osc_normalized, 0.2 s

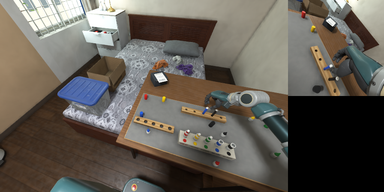R 623 -236 914, 6 4 -100, 81 58 8, 22, tips 15 28 124, 24 65 126, 6 65 125, -10 40 66, -21 39 60. Base. Camera 128 19 1446, 63 20 -75, 31 -95 0

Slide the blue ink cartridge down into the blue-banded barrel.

[0.001, -0.008, -0.047, 0.000, 0.000, 0.000, 0.54, 0.000, 0.000, 0.000, 0.000, 0.000, 0.000, 0.000, 0.000, 0.000, 0.000, 0.000, 0.000, 0.000, 0.000, 0.000, 0.000, 0.000, 0.000]
